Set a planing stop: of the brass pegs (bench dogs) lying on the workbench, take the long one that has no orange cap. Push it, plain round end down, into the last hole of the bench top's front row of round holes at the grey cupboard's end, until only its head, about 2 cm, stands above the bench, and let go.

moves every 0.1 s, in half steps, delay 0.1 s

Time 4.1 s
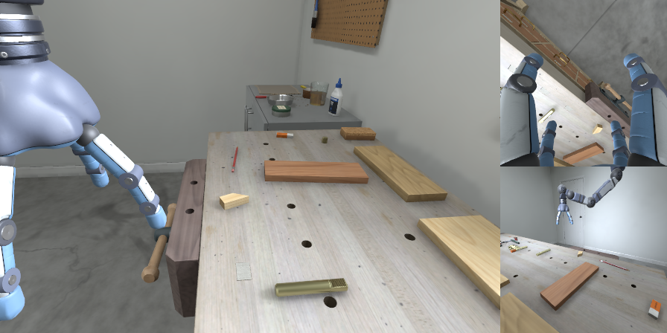C528 R456544303500600500490500599150t500414647i586500647m500586647r414500647e402501338

hold
B503500500
B510501499
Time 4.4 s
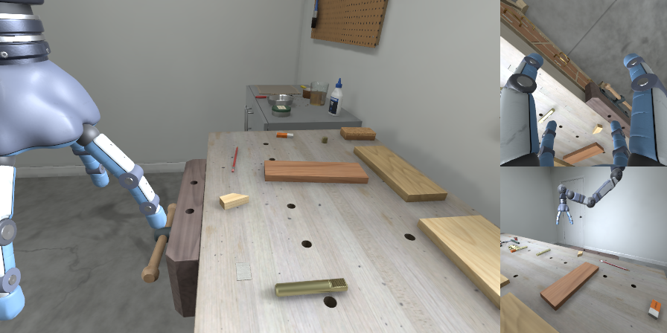C528 R456544303500600500490500599150t500414647i586500647m500586647r414500647e403501338

B520502498
B530502498
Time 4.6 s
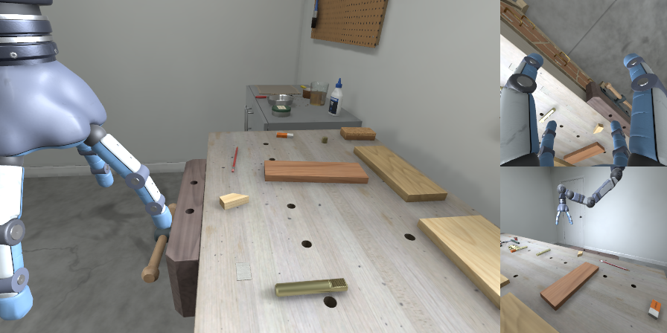C528 R459544303500600500490500599150t500414647i586500647m500586647r414500647e406501339

B540503498
B548504497
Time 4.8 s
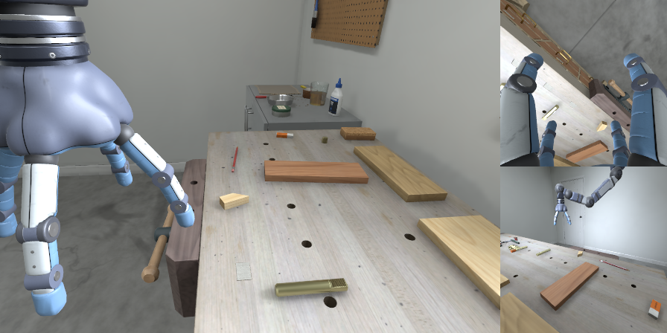C528 R467544304500600500490500600150t500414647i586500647m500586647r414500647e414501340

B555504496
B560504495
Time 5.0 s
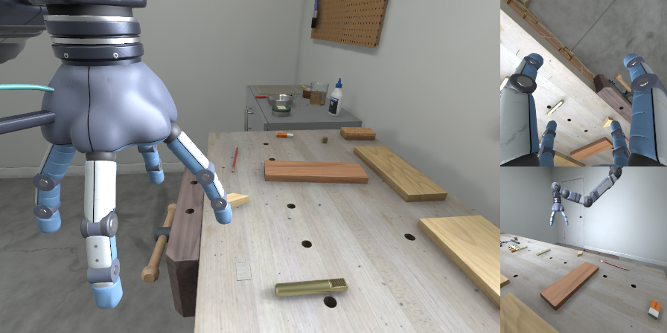C528 R475544306500600500491500600150t500414647i586500647m500586647r414500647e419501341

B565505495
B568506495
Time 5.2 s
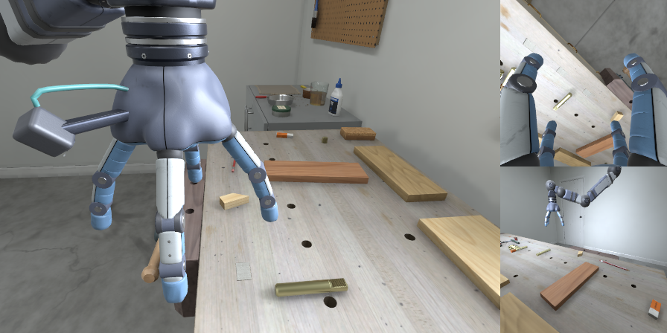C528 R491544307500600500492500600150t500414647i586500647m500586647r414500647e439501343

B569506495
B568505495
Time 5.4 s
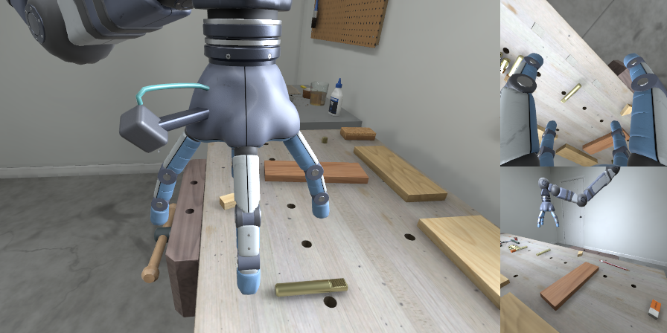C528 R506544309500600500492500600150t500414647i586500647m500586647r414500647e453501346

B565505496
B562504496
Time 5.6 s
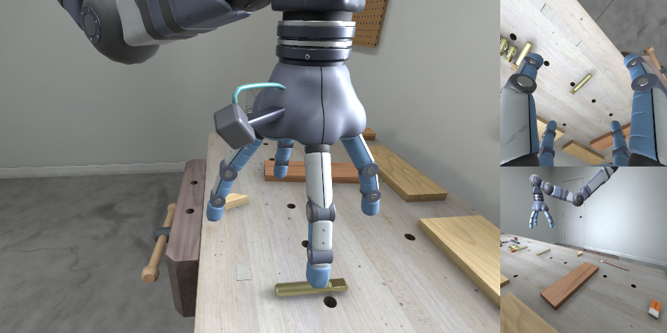C528 R516544310500600500493500600150t500414647i586500647m500586647r414500647e461501347

B557504496
B551504496
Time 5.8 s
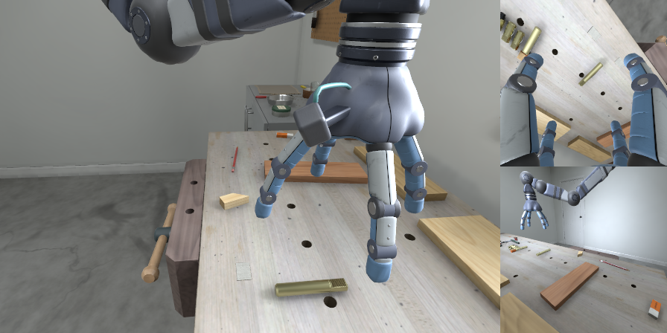C528 R532544312500600500494500600150t500414647i586500647m500586647r414500647e480501349

B543504497
B535503497
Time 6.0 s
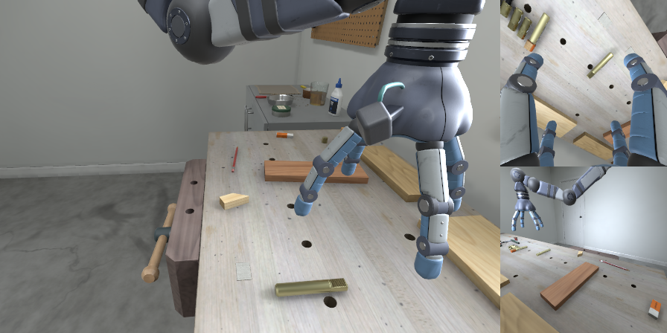C528 R541544313500600500494500600150t500414647i586500647m500586647r414500647e489501350

B526502498
B515501499
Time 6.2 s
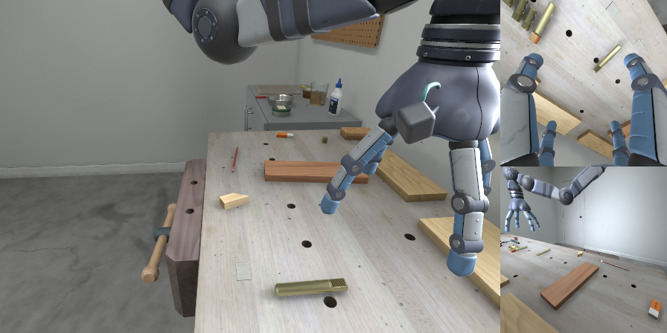C528 R547544313500600500495500600150t500414647i586500647m500586647r414500647e495501351

B506500500
hold
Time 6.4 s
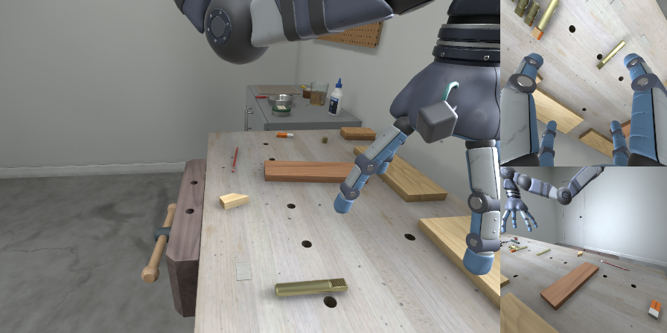C528 R549544313500600500495500600150t500414647i586500647m500586647r414500647e497501351

hold
hold
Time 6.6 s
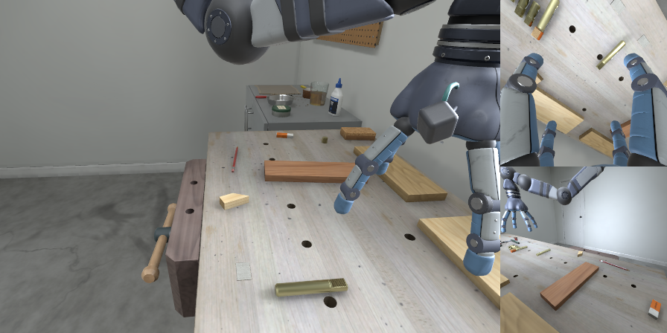C528 R548544313500600500495500600150t500414647i586500647m500586647r414500647e497501351

hold
R500500500500502500500
R498500500500518500500t500504500i496500500m500496500r504500500
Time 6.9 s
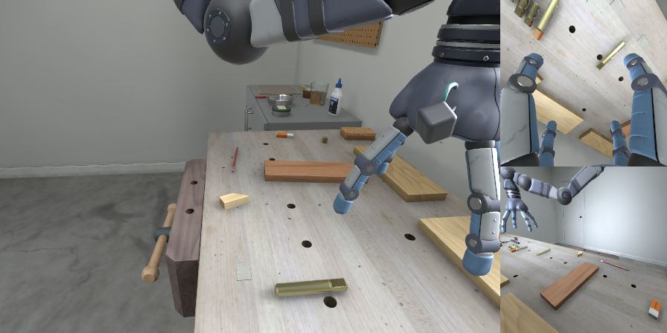C528 R548544313500600500495500600150t500414647i586500647m500586647r414500647e497501351

R498502502500534500500t500507500i493500500m500493500r507500500
R496504504500550500500t500510500i491500500m500491500r509500500
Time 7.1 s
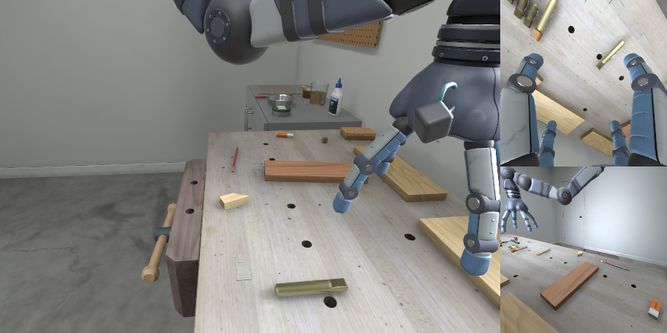C528 R548544313500600500503500600150t500417647i583500647m500583647r417500647e497502351

R496506504500562500500t500510500i490500500m500490500r510500500
R492508506500572500500t500508500i490500500m500490500r510500500
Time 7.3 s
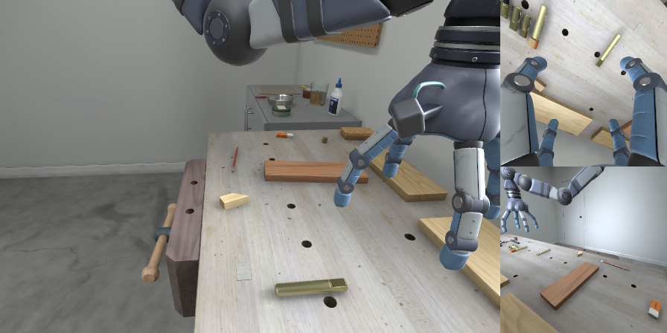C528 R548545314500600500524500597137t500424647i577500647m500577647r423500647e496502351

R492510506500580500500t500506500i489500500m500490500r511500500
R490514508500588500500t500505500i489500500m500489500r511500500
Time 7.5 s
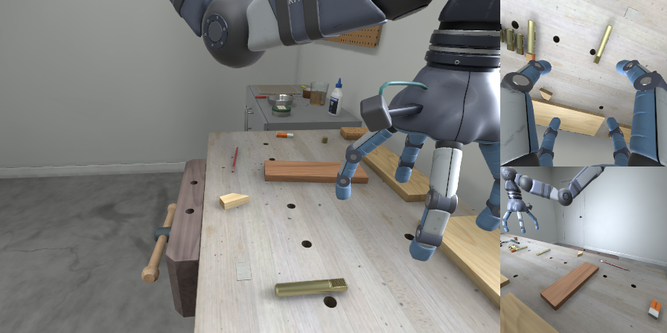C528 R547546314500600500550500587126t500429647i570500647m500570647r430500647e495504352

R488516510500594500500t500506500i489500500m500489500r511500500
R484518512500598500500t500507500i489500500m500489500r511500500
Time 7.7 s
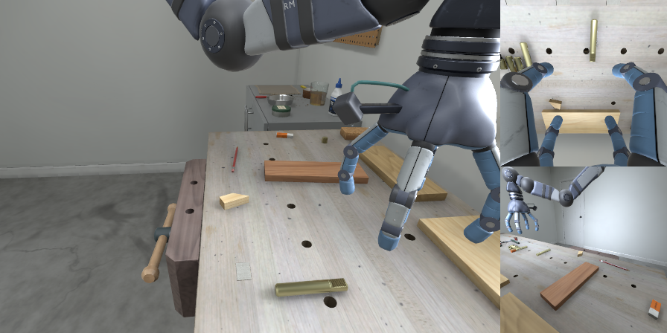C528 R546547315500600500576500566116t500432647i563500647m500564647r437500647e494505353

R486520512500602500500t500507500i489500500m500489500r511500500
R486524510500604500500t500508500i489500500m500489500r511500500
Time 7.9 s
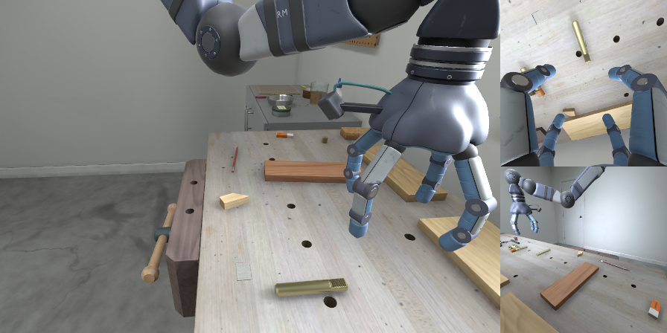C528 R544549317500600500594500534104t500437647i557500647m500557647r443500647e492507354

R486528510500604500500t500508500i489500500m500489500r511500500
R484530512500604500500t500509500i489500500m500489500r511500500
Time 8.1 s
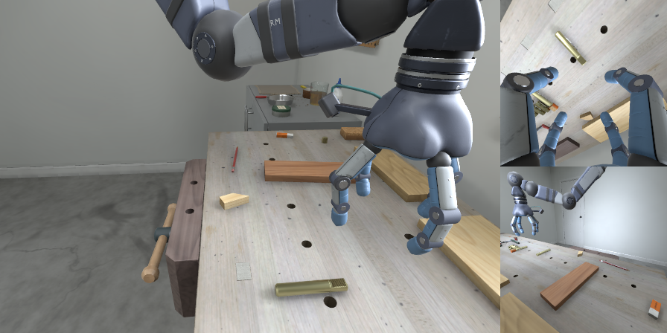C528 R543552318500600500600500495093t500442647i550500647m500551647r450500647e490509356

R486532512500602500500t500508500i488500500m500488500r512500500
R486534510500600500500t500509500i488500500m500488500r512500500
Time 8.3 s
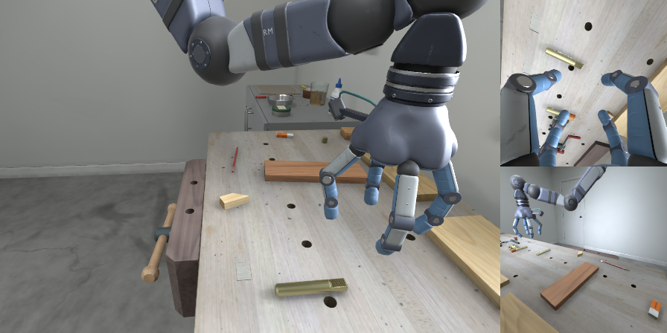C528 R541555319500600500591500458081t500447647i544500647m500544647r456500647e488511357

R486536510500598500500t500510499i494500499m500494499r506500499
R486536510500594498500t500511499i495500499m500495499r505500499
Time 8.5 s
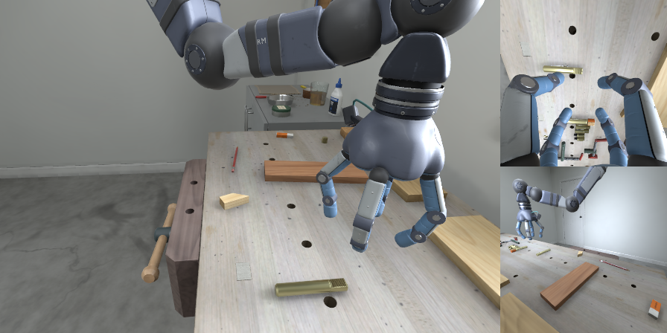C528 R539559320500600500570500428068t500453647i537500647m500537647r463500647e487513358

R488536510500590498500t500511500m500497500r503500500
R488536510500584500500t500502500i496500499m500496499r504500499
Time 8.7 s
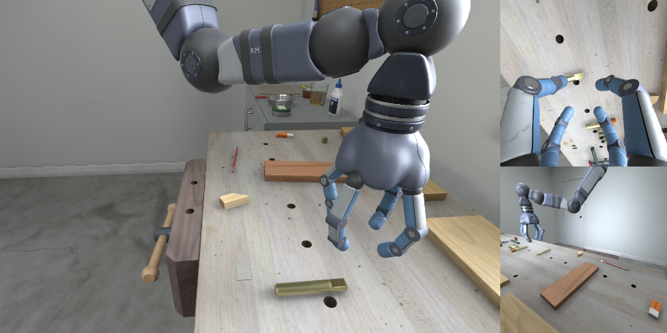C528 R538563321500600500541500409059t500460646i535500646m500535646r465500646e484515360

R488534510500578500500t500509497i483500494m500482494r517500494
R490534508500572500500t500502500i500500501m500499500r500500501
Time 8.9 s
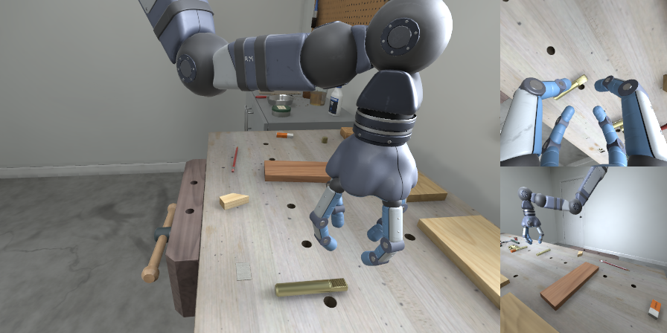C528 R537567322500600500512500401054t500463646i532500646m500532646r468500646e483516361

R490532508500568500500t500502500i499500500m500499500r501500500
R492528506500560500500t500509498i491500497m500492497r509500497
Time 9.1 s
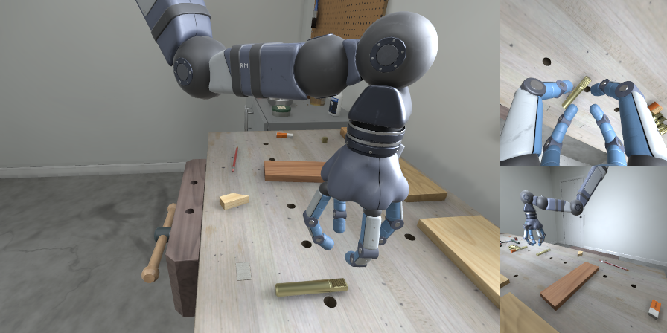C528 R536571323500600500485500401044t500466646i527500645m500527645r473500645e482517362

R492526506500552500500t500501501i504500501m500505502r495500501
R494524504500544500500i507500502r493500502
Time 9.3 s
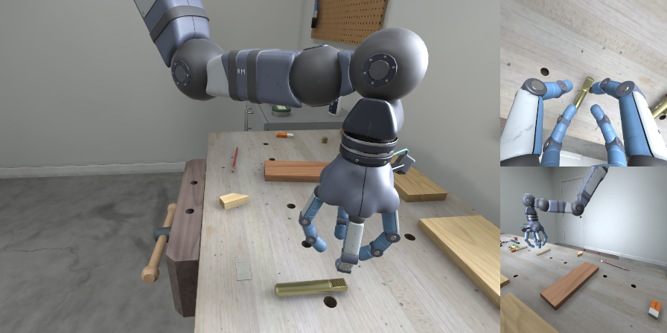C528 R535574323500600500464500407037t500471645i523500643m500523643r477500644e481517363

R494520504500538500500m500509503
R496516504500530500500
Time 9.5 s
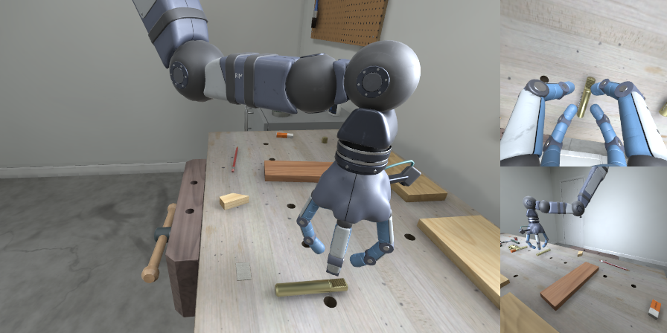C528 R534576324500600500450500413047t500468647i530500646m500531646r470500646e480518363

R496512502500522498500
R498508502500514498500
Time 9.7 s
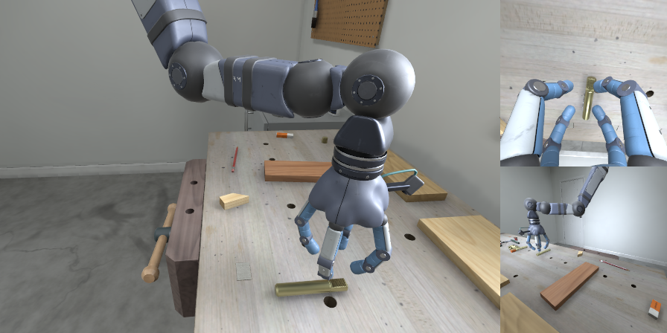C528 R534578324500600500441500419049t500467647i532500646m500532647r468500646e479518364

R498504502500508500500
R500502500
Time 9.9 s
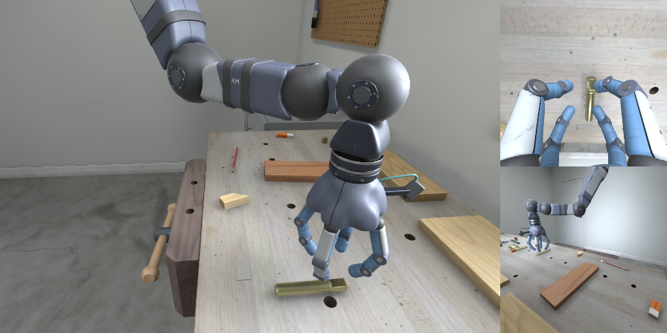C528 R533578324500600500438501422049t500467647i533500646m500533647r468500646e479519364

R500500500500502500500
hold
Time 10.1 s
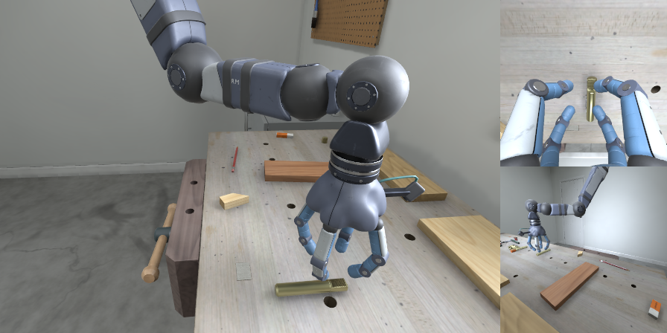C528 R533579324500600500437500422049t500467647i533500646m500533647r468500646e479519364

R500500500
hold
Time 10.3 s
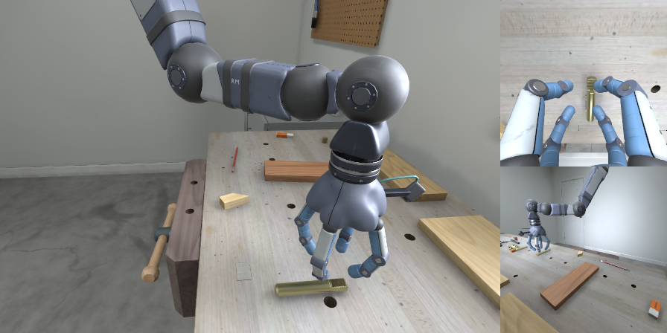C528 R533579324500600500437500423049t500467647i533500646m500533647r468500646e479519364

hold
R498502496
R496506492
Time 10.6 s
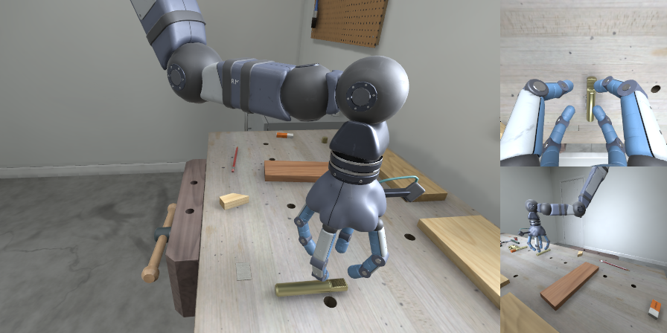C528 R533579324500600500437500423049t500467647i533500646m500533647r468500646e479519364

R492512486500498500500
R490518486
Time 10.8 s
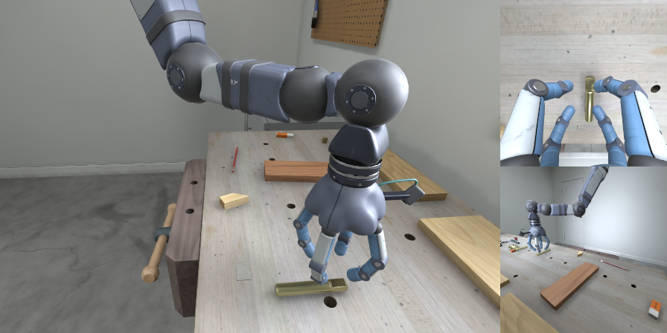C528 R532580323500600500437500422049t500467647i533500646m500533647r468500646e479518363

R494526490
R496530496
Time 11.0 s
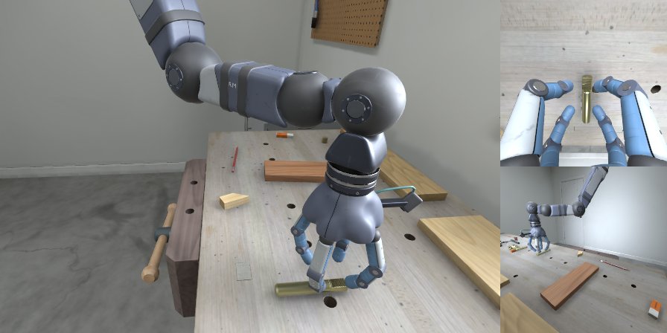C528 R532583322500600501437501422049t500467647i533500646m500533647r468500646e479518363

R498528498
R498524500
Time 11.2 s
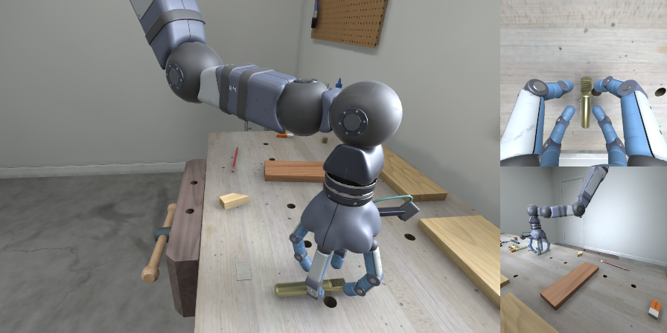C528 R531586321500600501437500422049t500467647i533500646m500533647r468500646e479518363

R502516500
R502510500
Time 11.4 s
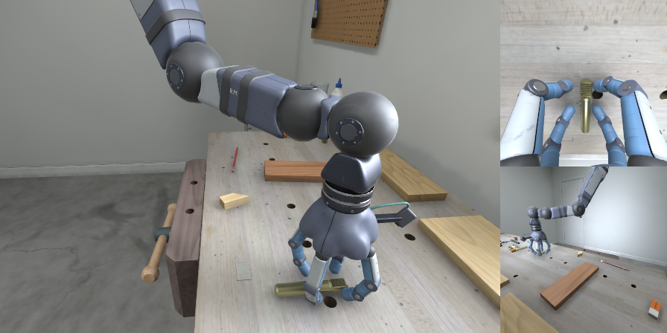C528 R531587321500600500437500422049t500467647i533500646m500533647r468500646e479518363

R500506500
hold
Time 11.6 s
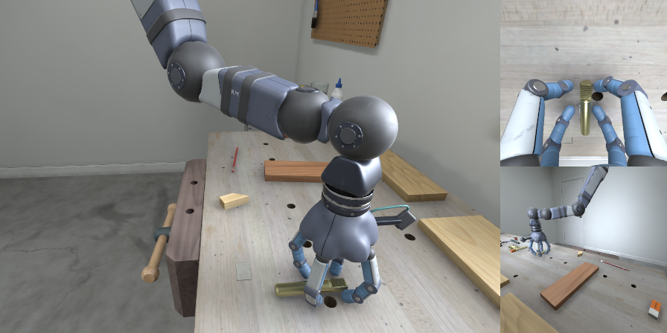C528 R532588321500600500437500422049t500467647i533500646m500532647r468500646e480518363

hold
Rt500502500i499500500m501499500r501500500
Rt500505500i496500500m501495500r504500500
hold
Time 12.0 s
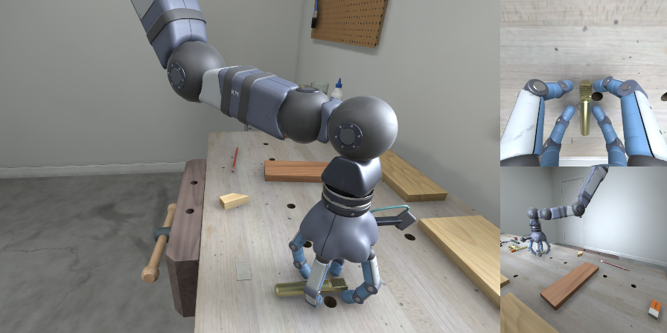C528 R532588321500600500437500422049t500467647i533500646m500532646r468500646e480518363

Rt500506500i496500500r505500500
Rt500506500i496500500m500495500r505500500
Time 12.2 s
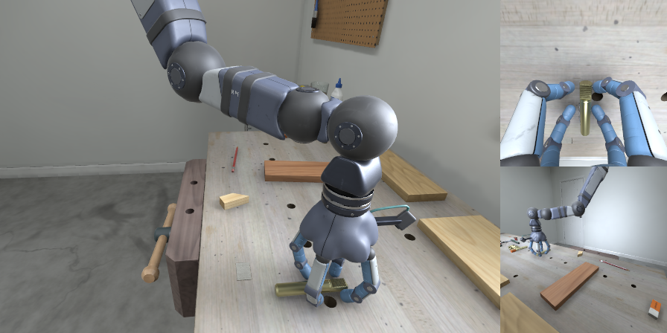C528 R532588321500600500437500422042t500471647i529500646m500529646r471500646e480518363

Rt500506500i496500500m500495500r505500500
Rt500506500i496500500m500495500r505500500
